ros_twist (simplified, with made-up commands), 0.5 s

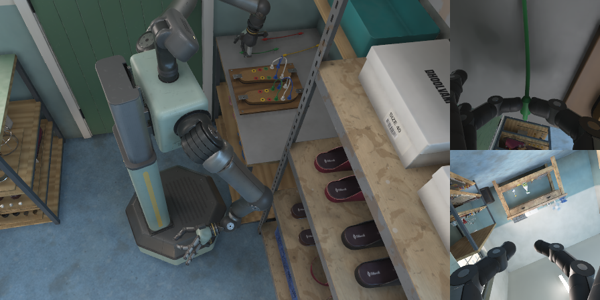R -78 -310 552, -99 9 -7, -11 -95 30, 22, tips 0 -21 145, 23 103 129, 0 19 147, -23 103 129. L 558 379 833, -13 16 -98, -17 -98 -13, 6, tips 0 13 130, 23 -77 145, 0 -10 131, -23 -77 145. Base. Camera -166 -825 2089, 26 47 -84, 91 -42 4

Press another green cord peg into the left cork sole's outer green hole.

right_twist: {linear: {x: 0.000, y: -0.001, z: 0.000}, angular: {x: 0.00, y: 0.00, z: 0.00}}
right_gripper: {position: 0.022}
right_thumb: {thumb_x: 0.000, thumb_y: 0.000, thumb_z: 0.000}
right_index: {index_x: 0.000, index_y: 0.000, index_z: 0.000}
right_middle: {middle_x: 0.000, middle_y: 0.000, middle_z: 0.000}
right_ring: {ring_x: 0.000, ring_y: 0.000, ring_z: 0.000}
left_twist: {linear: {x: -0.055, y: 0.011, z: -0.078}, angular: {x: 0.00, y: 0.46, z: -0.11}}
left_gripper: {position: 0.000}
left_thumb: {thumb_x: 0.000, thumb_y: 0.015, thumb_z: 0.016}
left_index: {index_x: 0.000, index_y: -0.002, index_z: -0.001}
left_middle: {middle_x: 0.000, middle_y: -0.022, middle_z: 0.027}
left_ring: {ring_x: 0.000, ring_y: -0.003, ring_z: -0.001}
cmd_vel: {linear: {x: 0.000, y: 0.000}, angular: {z: 0.000}}
